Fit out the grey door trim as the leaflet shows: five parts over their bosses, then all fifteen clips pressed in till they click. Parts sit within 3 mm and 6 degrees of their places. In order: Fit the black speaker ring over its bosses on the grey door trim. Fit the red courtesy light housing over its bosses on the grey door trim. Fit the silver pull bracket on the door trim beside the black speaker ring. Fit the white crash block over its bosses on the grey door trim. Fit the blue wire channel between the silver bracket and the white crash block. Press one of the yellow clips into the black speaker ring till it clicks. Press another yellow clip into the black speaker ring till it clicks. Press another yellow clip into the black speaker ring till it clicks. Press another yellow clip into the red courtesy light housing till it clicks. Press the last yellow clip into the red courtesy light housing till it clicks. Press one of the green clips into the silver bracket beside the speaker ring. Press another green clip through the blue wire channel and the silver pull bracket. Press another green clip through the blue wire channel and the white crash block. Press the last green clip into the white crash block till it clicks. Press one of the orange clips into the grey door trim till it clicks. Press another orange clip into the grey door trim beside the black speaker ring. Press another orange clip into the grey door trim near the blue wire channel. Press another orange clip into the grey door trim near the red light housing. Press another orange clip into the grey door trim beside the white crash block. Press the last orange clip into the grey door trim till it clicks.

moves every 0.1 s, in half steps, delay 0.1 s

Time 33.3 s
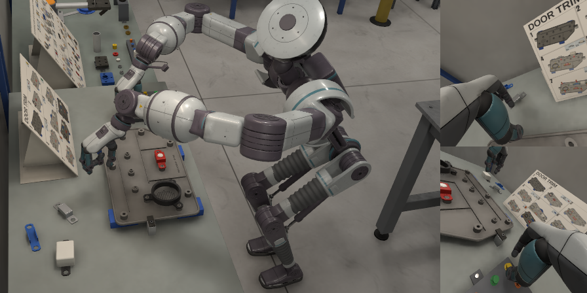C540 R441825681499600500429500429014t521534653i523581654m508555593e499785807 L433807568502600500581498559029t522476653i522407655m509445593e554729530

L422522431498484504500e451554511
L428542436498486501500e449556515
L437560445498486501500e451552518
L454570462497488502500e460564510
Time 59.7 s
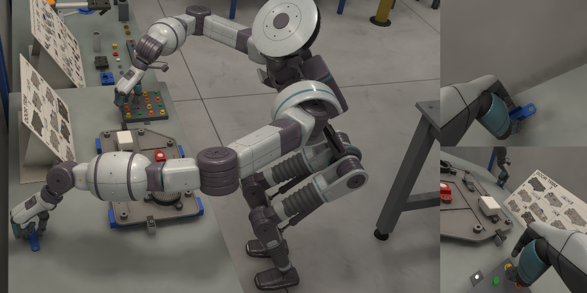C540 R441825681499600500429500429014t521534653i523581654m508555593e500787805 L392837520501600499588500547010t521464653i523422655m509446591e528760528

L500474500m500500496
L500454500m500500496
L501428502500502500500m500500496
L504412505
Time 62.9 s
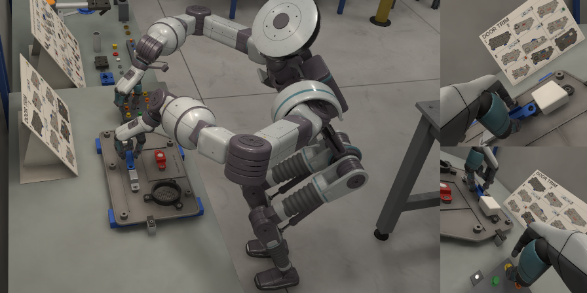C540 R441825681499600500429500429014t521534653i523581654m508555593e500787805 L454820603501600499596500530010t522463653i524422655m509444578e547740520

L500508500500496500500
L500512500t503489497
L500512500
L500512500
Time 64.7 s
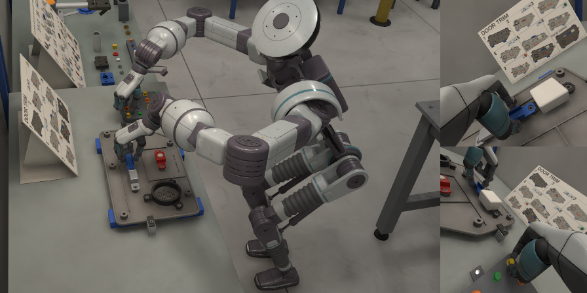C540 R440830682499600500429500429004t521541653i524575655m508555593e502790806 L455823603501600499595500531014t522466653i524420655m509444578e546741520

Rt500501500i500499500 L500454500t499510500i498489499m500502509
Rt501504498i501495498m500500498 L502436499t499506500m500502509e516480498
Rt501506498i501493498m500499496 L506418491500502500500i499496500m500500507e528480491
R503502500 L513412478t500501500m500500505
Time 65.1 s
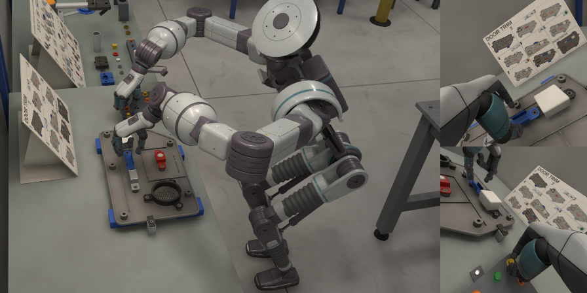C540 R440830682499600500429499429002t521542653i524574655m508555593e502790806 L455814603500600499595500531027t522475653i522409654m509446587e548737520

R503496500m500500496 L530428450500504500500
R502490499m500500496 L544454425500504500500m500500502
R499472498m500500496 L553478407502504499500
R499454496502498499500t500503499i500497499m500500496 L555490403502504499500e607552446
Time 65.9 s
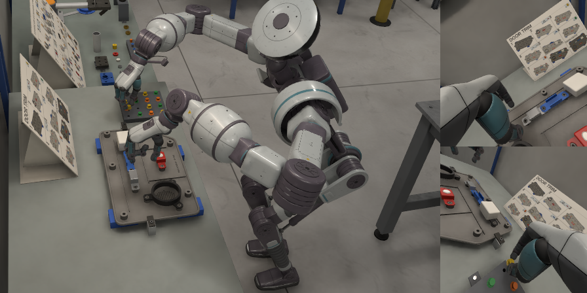C540 R441817680499600500433500426002t521542653i524573655m509554584e499785804 L471798574500600500597500526029t522476653i522407655m509446592e584748504

R526444404502476499500e440474425 L556498404500504500500
R529462394502476499500e440486418 L555498403500504500500
R531482390499476498500e442494411 L555496403499504498500
R531492387499476498500e447498415 L555494405499504498500
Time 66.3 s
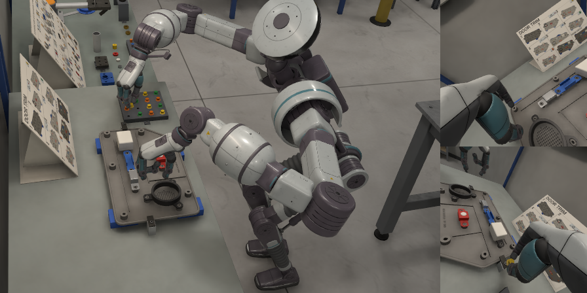C540 R446805661499600501446501416002t521542653i524573655m509554585e488780790 L483797555499600500597501523029t522476653i522407655m509446592e605762500

R531500387499476498500e451500410 L555494405500504500500
R533500386500474500500e453500403 L555494403500504500500
R533500386498476501500e459502404 L555496403502504499500
R533500386498476501500e463502398 L556496404500504500500
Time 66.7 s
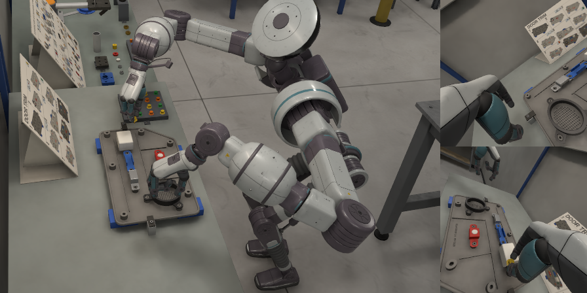C540 R453804638500600501462501407002t521542653i524573655m509554585e477779771 L494796535499600500598501520029t522476653i522407655m509446592e622777500

R531500387498476501500e467500395 L556494404500504500500
R531500387499476498500e472500394 L556496404499504498500
R533500386499476498500e477502395 L555496405499504498500
R533502386498476501500t501504499i501496499e482502391 L553496407499504498500
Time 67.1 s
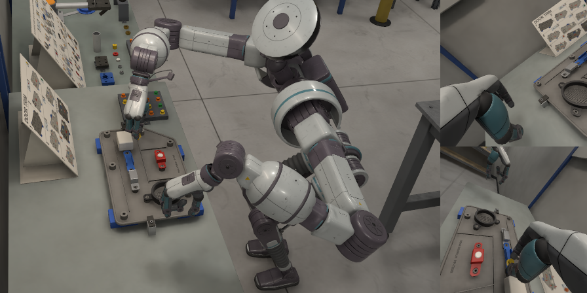C540 R459804615500600501479501402002t521542653i524573655m509554585e470779749 L506795515499600500599501517029t522476653i522407655m509446592e634789503

R533500386498476501500t501505499i501495499m500500499e488502392 L550494413500504500500
R533500389498476501500t501506499m500500498e493500389 L546496421
R533500389498476501500i501494498m500500497e499500387 L540498433500502500500
R533502389497476500500t501507499m500500497e504502383 L531498445
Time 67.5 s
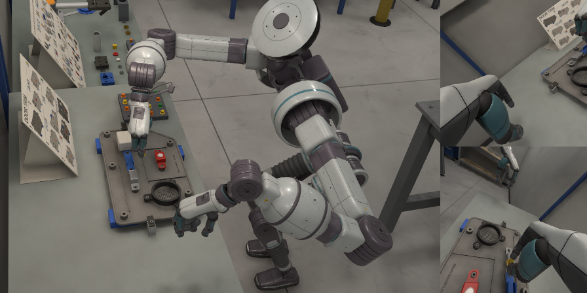C540 R466804591500600501496501400001t522542653i524573655m509555584e467779726 L516794497499600501599501514029t522476653i522407655m509446592e640796506

R531506390497476500500t501507498i501493498m500501497e509500387 L517498470
R529514397498478501500m500501497 L506500488
R520534426498482501500 L500498500
R514554458498484501500
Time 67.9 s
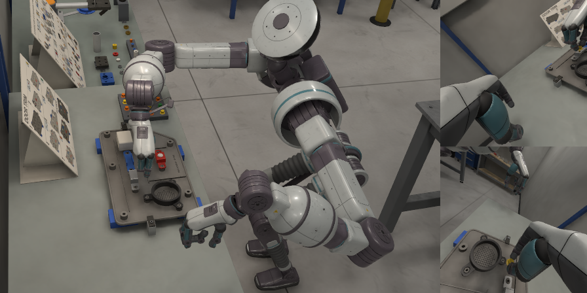C540 R472805569500600501513501401001t522543653i524573655m509555580e469779703 L520794490499600501599501514029t522476653i522407655m509446592e642798507

R504558485
R502544496
R498526501t500505499i500496499
R500512500t501503499i500497499m500500503
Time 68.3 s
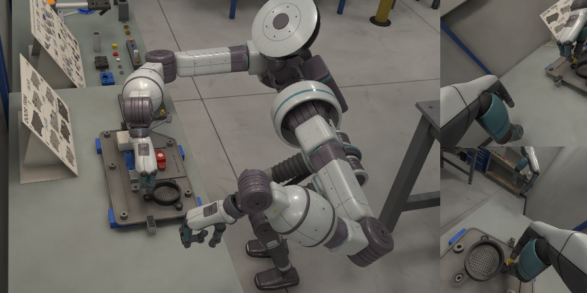C540 R474815563499600501520501402001t522543653i524573655m509556579e471786697 L520794490499600500599501514029t522476653i522407655m509446592e642798507

Rm500499504
Rm500499504
Rm500499503
hold
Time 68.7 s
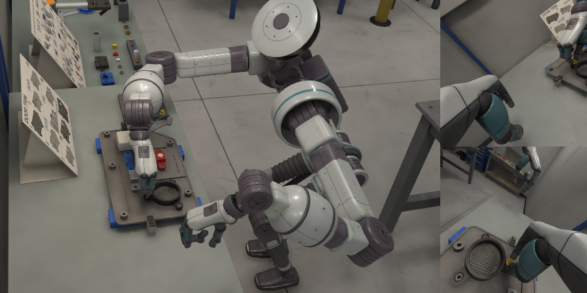C540 R474817563499600500520500402002t522542653i524573655m509555583e471787698 L520794490499600500599501514029t522476653i522407655m509446592e642798507

hold
R497504502
R494508502
R494512502
R497512500
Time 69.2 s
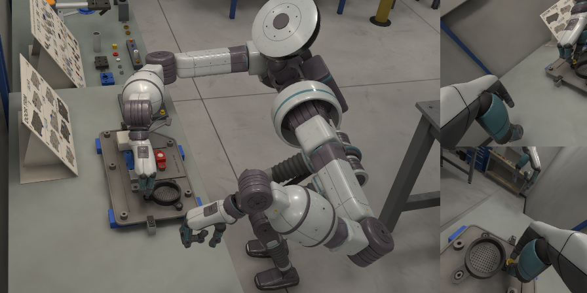C540 R473818563499600500520500402002t522542653i524573655m509554584e471787698 L520794490499600500599501514029t522476653i522407655m509446592e642798507

R500516500
R500518500
R500518500
R500514500e500502500
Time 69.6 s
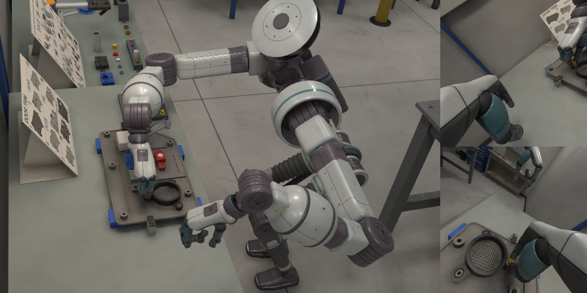C540 R473822563499600500520500402002t522542653i524573655m509554584e471790698 L520794490499600500599501514029t522476653i522407655m509446592e642798507

R500508500e500498500
Re500498500
hold
hold
R500506500t500505499i501494498m500500501
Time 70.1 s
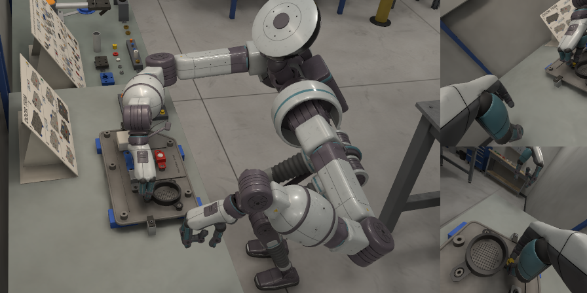C540 R473822563499600500520500402001t522542653i524573655m509554584e471790698 L520794490499600500599501514029t522476653i522407655m509446592e642798507

R500512500t500510498i501490497m500501500
R500520500t501516496i503484495m500501498
R498528501t502520493i503481493m500500497
R501524502t504521493i504479492m500500496
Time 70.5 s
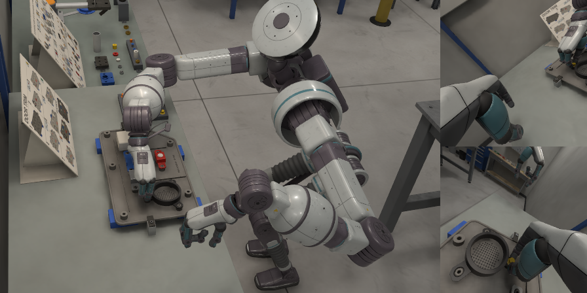C540 R473824563499600500520500402000t520544653i524572654m509555583e471790698 L520794490499600500599501514029t522476653i522407655m509446592e642798507

R501522502502498499500
R500510500t504520493m500501497
R501498502
R501492502
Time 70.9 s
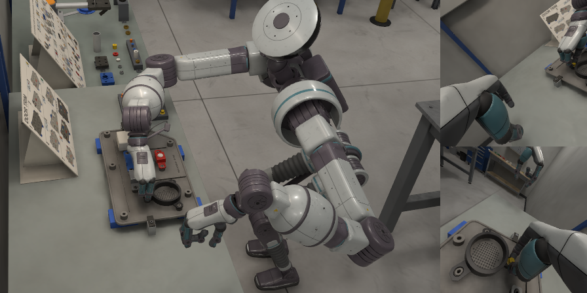C540 R473823563500600500520500402000t520545653i525572654m509555579e471791698 L520794490499600500599501514029t522476653i522407655m509446592e642798507

R501488502
R501490502
Rt504517494i502482493
Rt504519493i502480492
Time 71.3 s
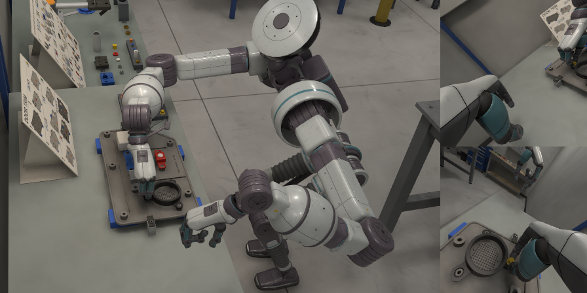C540 R473822563500600500521500402000t520545653i525572655m509556579e471790698 L520794490499600500599501514029t522476653i522407655m509446592e642798507

Rt504520493i503479492
Rt503515495i503484494
Rt501505499i501495499
R500502500t500499500i499500500
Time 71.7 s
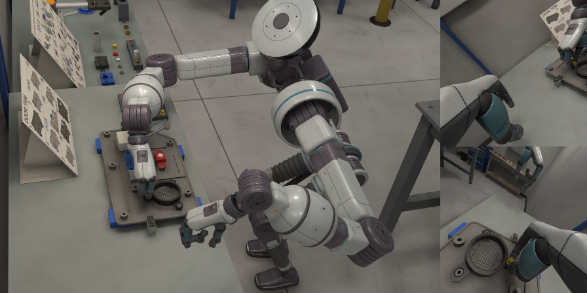C540 R473822563500600500521500402000t520545652i526572655m509556579e471790698 L520794490499600500599501514029t522476653i522407655m509446592e642798507

R500504500i499500500
Rt500499500i500500499
Ri500501500
Rt500498500i500503500
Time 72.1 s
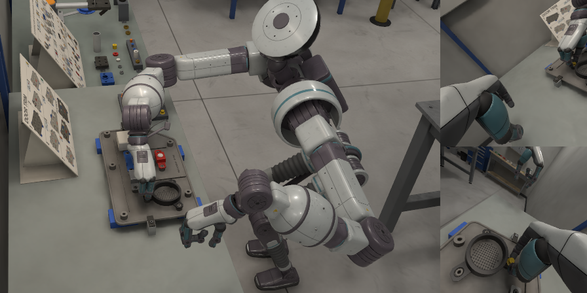C540 R473822563500600500521500402002t520542653i525574655m509556579e471790698 L520794490499600500599501514029t522476653i522407655m509446592e642798507

Rt501496500i500504500
hold
Rt501497500i499502500m500499506
Rt501502500i499499500m500499514
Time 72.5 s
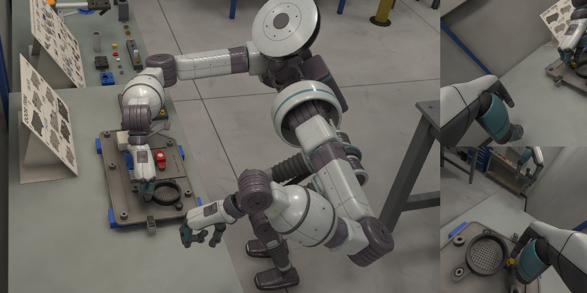C540 R473822563500600500521500402008t520538653i524578655m509555580e471790698 L520794490499600500599501514029t522476653i522407655m509446592e642798507

Rt501505500i500496500
R500502500i500496500
Rt500504500i500496500
Rt500499500i499500500
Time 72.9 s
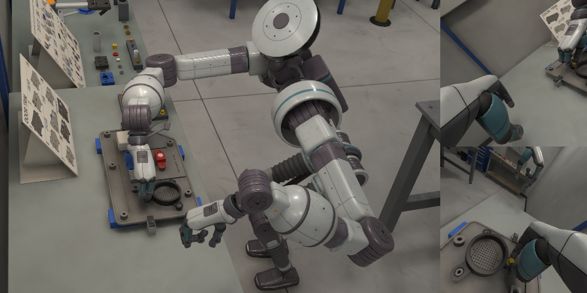C540 R473822563500600500521500402002t521543653i524575655m509555593e471790698 L520794490499600500599501514029t522476653i522407655m509446592e642798507

Rt500502499i500497499m500500499
Rt501504499i501496499m500499496
Rt501505499i501495499
Rm500500496
Rm500500496
